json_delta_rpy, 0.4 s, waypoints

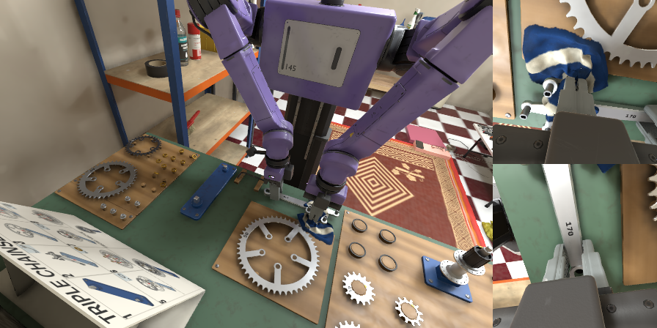R 342 11 10, -1 15 -99, 100 4 0, 21. L 381 140 28, 0 0 -100, 1 -100 0, 3. Base. Camera 840 99 546, -70 -28 -65, -43 90 8

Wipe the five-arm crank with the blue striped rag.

{"right": {"position": {"x": 0.3, "y": -0.3, "z": 0.2}, "rotation": {"roll": -0.6, "pitch": 0.0, "yaw": 0.3}, "grip": 0.00}, "left": {"position": {"x": 0.1, "y": -0.2, "z": 0.0}, "rotation": {"roll": 0.1, "pitch": 0.4, "yaw": -0.1}, "grip": 0.05}}
